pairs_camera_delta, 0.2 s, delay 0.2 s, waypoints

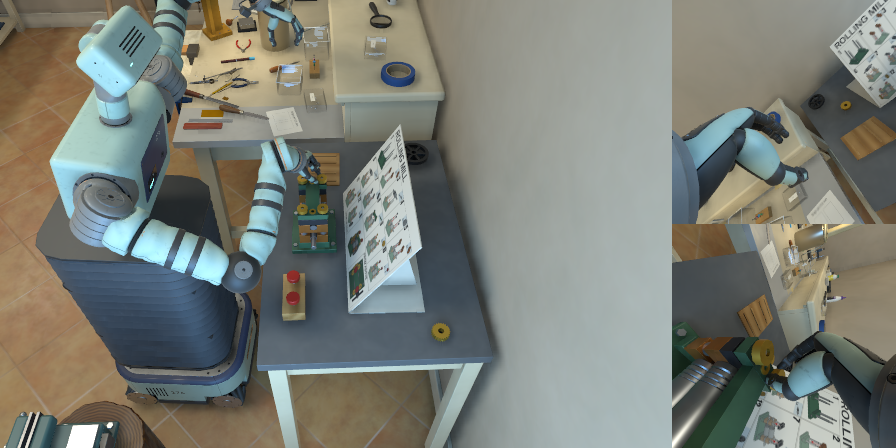R -47 -126 1369, 53 59 61, 9 -75 65, 4, tips 20 29 103, 13 53 105, 6 38 52. L -140 -505 1412, 0 66 76, -99 11 -9, 48, tips 13 -9 104, 17 -69 106, 4 -70 105. Base. Camera 1113, 0 -66 -75

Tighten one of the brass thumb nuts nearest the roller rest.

R: position x=+2 y=+1 z=+0 rotation rx=-0.3 ry=+0.6 rz=+0.3 grip=-4 thumb thumb_x=+0 thumb_y=+28 thumb_z=-15 index index_x=+6 index_y=-33 index_z=-19 middle middle_x=+0 middle_y=-1 middle_z=+1 | L: position x=+2 y=+1 z=+0 rotation rx=+0.1 ry=-0.2 rz=+0.0 grip=+1 thumb thumb_x=+0 thumb_y=+0 thumb_z=+0 middle middle_x=+0 middle_y=+0 middle_z=+0 | base forward=+0 left=+0 turn_left=+0.0
